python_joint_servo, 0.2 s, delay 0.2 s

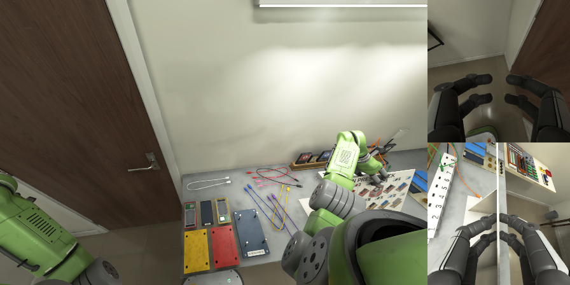R joints 49 20 69 10 -15 -98 151, 340 -761 248, -37 -64 -67, -88 1 47, 0, tips 19 -6 146, 18 6 146, -18 5 146, -18 -7 146. L joints 45 -18 74 84 114 129 -117, 357 590 329, 16 62 -76, 97 -26 0, 20, tips 18 18 131, 18 -18 130, -18 -18 130, -18 18 130. Torso joints 799. Base. Camera 114 -13 800, 71 -11 -69, -15 -99 0
right.servo_j([0.856, 0.344, 1.200, 0.178, -0.256, -1.717, 2.632])
right.gripper.move(0.000)
right.move_thumb(0.019, -0.006, 0.146)
right.move_index(0.018, 0.006, 0.146)
right.move_middle(-0.018, 0.005, 0.146)
right.move_ring(-0.018, -0.007, 0.146)
left.servo_j([0.792, -0.309, 1.291, 1.460, 1.993, 2.257, -2.049])
left.gripper.move(0.020)
left.move_thumb(0.018, 0.018, 0.131)
left.move_index(0.018, -0.018, 0.130)
left.move_middle(-0.018, -0.018, 0.130)
left.move_ring(-0.018, 0.018, 0.130)
torso.move(0.799)
base.move(0.000, 0.000, 0.000)

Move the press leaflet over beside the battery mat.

right.servo_j([0.858, 0.345, 1.273, 0.188, -0.215, -1.781, 2.587])
right.move_thumb(0.019, 0.022, 0.126)
right.move_index(0.018, -0.036, 0.113)
right.move_middle(-0.018, -0.037, 0.112)
right.move_ring(-0.018, 0.034, 0.114)
left.servo_j([0.794, -0.322, 1.286, 1.460, 2.014, 2.229, -2.026])
left.move_index(0.018, -0.018, 0.131)
left.move_middle(-0.018, -0.018, 0.131)
left.move_ring(-0.018, 0.018, 0.131)
torso.move(0.805)
